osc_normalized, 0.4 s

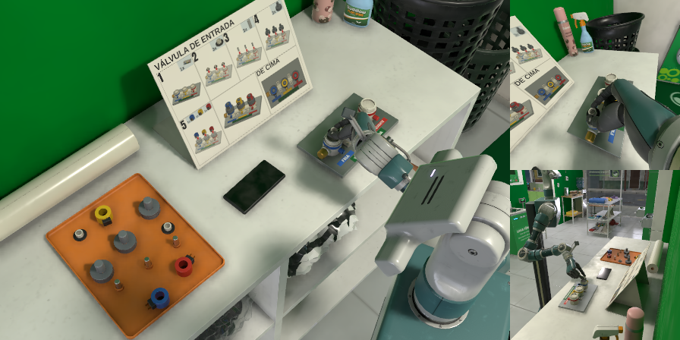R 340 -547 999, 69 -15 -71, -22 -98 0, 6, tips 15 32 125, 16 61 125, 6 44 69, -10 41 61, -22 40 56. Base. Camera 147 392 2127, 23 -54 -81, -91 -41 1

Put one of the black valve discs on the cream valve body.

[-0.005, -0.008, -0.027, -0.094, -0.067, 0.000, 1.00, 0.000, 0.000, 0.000, 0.000, 0.000, 0.000, 0.000, 0.000, 0.000, 0.000, 0.000, 0.000, 0.000, 0.000, 0.000, 0.000, 0.000, 0.000]
